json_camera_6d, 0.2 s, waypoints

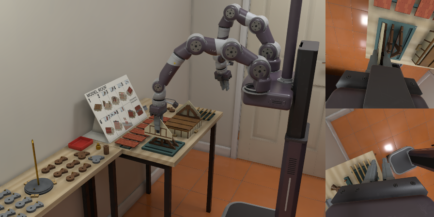R 396 -130 2362, 25 80 55, 77 17 -61, 18. L -22 94 1927, -2 93 36, 45 -32 83, 16. Base. Camera 948, 0 -93 -37
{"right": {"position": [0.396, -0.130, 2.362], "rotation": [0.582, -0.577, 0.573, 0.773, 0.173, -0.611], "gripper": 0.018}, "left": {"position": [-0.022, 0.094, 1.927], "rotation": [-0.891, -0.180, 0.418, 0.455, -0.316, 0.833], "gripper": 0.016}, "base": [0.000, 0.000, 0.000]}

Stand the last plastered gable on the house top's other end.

{"right": {"position": [0.395, -0.130, 2.363], "rotation": [0.584, -0.570, 0.577, 0.773, 0.173, -0.611], "gripper": 0.018}, "left": {"position": [-0.011, 0.049, 1.936], "rotation": [-0.888, -0.172, 0.426, 0.459, -0.328, 0.826], "gripper": 0.000}, "base": [-0.001, -0.001, 0.001]}
